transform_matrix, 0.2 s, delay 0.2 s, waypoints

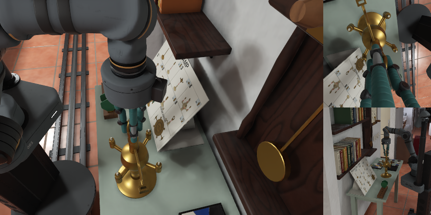R 492 15 287, -2 0 -100, -55 -84 1, 27. Base. Camera 617 -273 726, -13 65 -75, 97 25 5
matrix: 0.836 -0.549 -0.016 0.492 -0.549 -0.836 0.000 0.015 -0.013 0.009 -1.000 0.287; gripper: 0.027
base: 0.000 0.000 0.000

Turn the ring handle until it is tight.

matrix: 0.787 -0.617 -0.004 0.491 -0.617 -0.787 -0.003 0.014 -0.002 0.004 -1.000 0.288; gripper: 0.016
